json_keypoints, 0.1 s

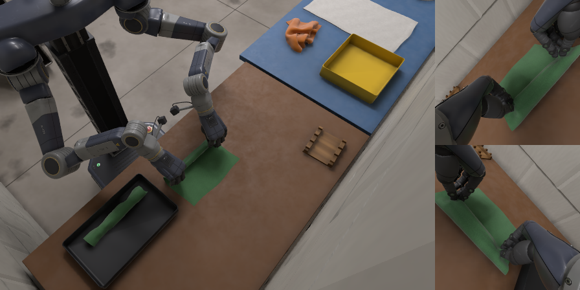R 569 -26 896, 1 0 -100, 94 35 1, 0, tips 15 37 125, 21 49 125, 4 48 126, -12 47 122, -28 49 109. L 556 147 896, 1 0 -100, -98 18 -1, 0, tips 14 -38 126, 21 -51 126, 4 -50 127, -13 -47 122, -28 -49 110. Base. Camera 1012 -249 1910, -37 35 -86, 68 73 0
{"right": {"points": [568.6, -25.9, 1015.5, 560.0, -29.3, 895.5, 578.8, -22.4, 895.6], "thumb": [14.8, 36.9, 125.4], "index": [21.4, 49.1, 125.3], "middle": [4.0, 48.0, 126.2], "ring": [-12.5, 46.7, 121.9], "little": [-27.5, 48.8, 109.4]}, "left": {"points": [554.8, 147.8, 1015.8, 545.8, 149.1, 895.7, 565.5, 145.5, 895.8], "thumb": [14.0, -38.4, 125.6], "index": [21.3, -50.9, 125.8], "middle": [4.2, -49.9, 126.5], "ring": [-12.7, -46.8, 121.8], "little": [-28.0, -49.5, 109.6]}, "base": [0.0, 0.0, 0.000]}

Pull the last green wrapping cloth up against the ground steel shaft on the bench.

{"right": {"points": [569.7, -25.4, 1014.9, 560.7, -28.9, 894.8, 580.2, -21.7, 894.9], "thumb": [15.8, 35.9, 123.4], "index": [21.4, 58.1, 125.2], "middle": [4.0, 59.0, 126.2], "ring": [-12.5, 56.7, 121.9], "little": [-28.5, 58.8, 110.4]}, "left": {"points": [555.1, 147.2, 1014.0, 545.9, 148.5, 894.0, 565.6, 144.9, 894.1], "thumb": [15.0, -36.4, 123.6], "index": [21.3, -59.9, 126.8], "middle": [4.2, -58.9, 125.5], "ring": [-12.7, -56.8, 121.8], "little": [-29.0, -59.5, 109.6]}, "base": [0.1, 0.1, 0.000]}
